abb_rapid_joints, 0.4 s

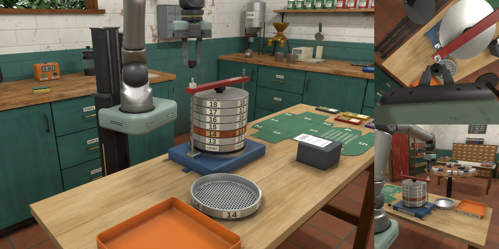R joints 46 9 24 95 -4 77 -156, 450 -189 374, 0 0 -100, 71 70 0, 26. Torso joints 519. Base. Camera 961 -1010 512, -51 79 -34, 84 54 0
MoveAbsJ [45.7,8.8,23.7,94.8,-3.7,76.9,-156.1], vmax, fine, tool0;
g_MoveTo 26.0;
Set_torso [519.4];
Set_base [0.0,0.0,0.0];

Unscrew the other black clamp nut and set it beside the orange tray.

MoveAbsJ [49.2,15.9,21.4,91.6,-5.9,73.6,-129.5], vmax, fine, tool0;
g_MoveTo 0.0;
Set_base [0.0,-0.2,0.0];
